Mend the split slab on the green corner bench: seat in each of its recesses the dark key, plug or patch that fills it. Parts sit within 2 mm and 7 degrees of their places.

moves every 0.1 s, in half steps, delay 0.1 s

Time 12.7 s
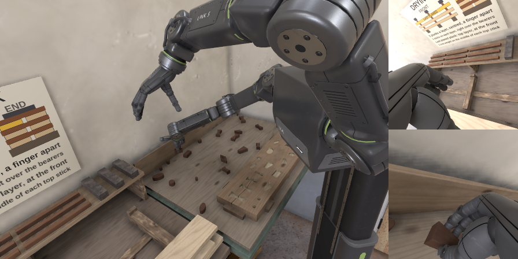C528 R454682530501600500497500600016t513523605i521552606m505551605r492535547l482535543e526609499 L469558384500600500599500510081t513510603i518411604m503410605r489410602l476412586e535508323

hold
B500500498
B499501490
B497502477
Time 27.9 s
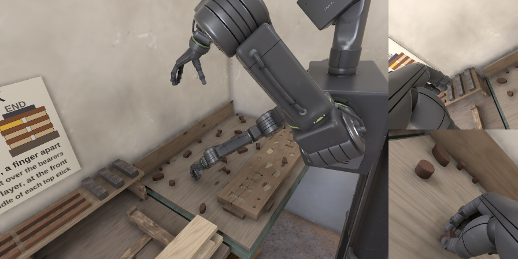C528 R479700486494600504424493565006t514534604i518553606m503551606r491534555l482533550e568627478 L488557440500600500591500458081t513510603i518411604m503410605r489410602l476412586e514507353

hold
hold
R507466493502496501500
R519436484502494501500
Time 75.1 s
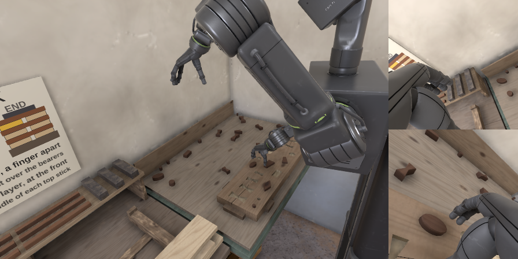C528 R561685495498600503451496587064t513501604i520577605m505578605r492534555l482533550e642615494 L488557440500600500591500458081t513510603i518411604m503410605r489410602l476412586e513508354

R527498620498546499500e491476526
R526498619498546499500e489482522
R526500619498546499500e487490515
R526502619498546499500e483498513
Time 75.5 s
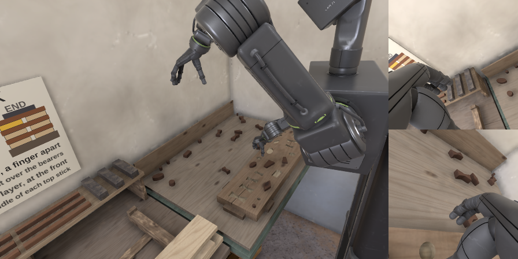C528 R566685515499600502476498597064t513501604i520577605m505578605r492534556l482533550e641611498 L488557440500600500591500458081t513510603i518411604m503410605r489410602l476412586e513508354

R526506619500546500500e479504509
R527516617500544500500
R524526611500542500500
R519538587498534499500
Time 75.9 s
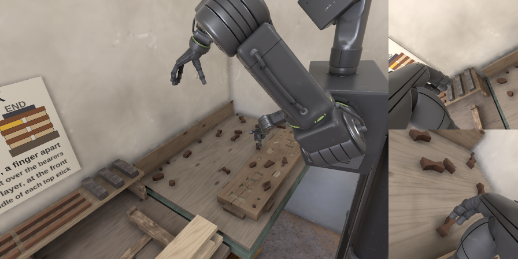C528 R570687536500600501503499600064t513501604i520577605m505578605r492534556l482533550e638611500 L488557440500600500591500458081t513510603i518411604m503410605r489410602l476412586e513508354

R514544559500526500500
R506536529
R503520510
hold
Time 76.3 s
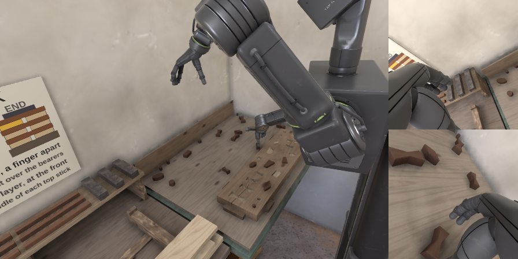C528 R573693549500600499520501598064t513501604i520577605m505578605r492534556l482533550e632616499 L488558440500600500591500458081t513510603i518411604m503410605r489410602l476412586e513507353

R501498496500500500500
R501498496
hold
hold
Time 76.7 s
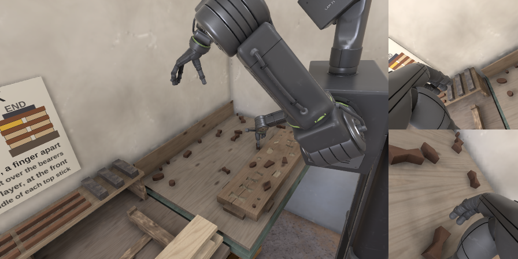C528 R573694549500600500520500598064t513501604i520577605m505578605r492534556l482533550e631617499 L488557440500600500591500458081t513510603i518411604m503410605r489410602l476412586e513507353

R501516498t500505500i500495500m500495500
R501532498
R501534498t500505500m500495500
R500524497503498500500t500505500i500495500m500495500
R500510497t500505500i500495500m500495500
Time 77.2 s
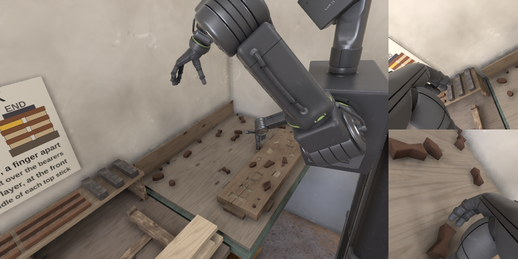C528 R573698549500600499520501598056t513505604i520573605m505574605r492534556l482533550e630619497 L488557440500600500591500458081t513510603i518411604m503410605r489410602l476412586e513507353

Rt499505500i500495500m500495500
R501498498500500500500t499505500i500495500m500495500
Rt500504500i500495500m500495500
R501498498t500504500i500495500m500495500
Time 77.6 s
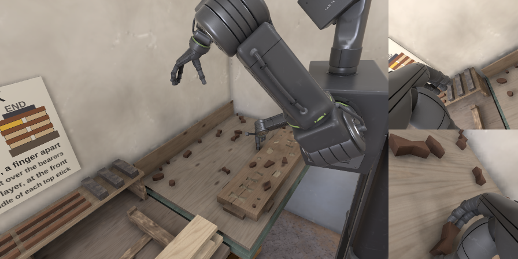C528 R573700549500600500519500598044t513511604i520567605m505568605r492534556l482533550e629620497 L488558440500600500591500458081t513510603i518411604m503410605r489410602l476412586e513507353

Rt500499500i499500500m500495500
Rt500504500i499498500m500499500
Rt501511499i499496499m500497499r500500498l501500498
R505480496500496500500t501517498i499492499m500495498
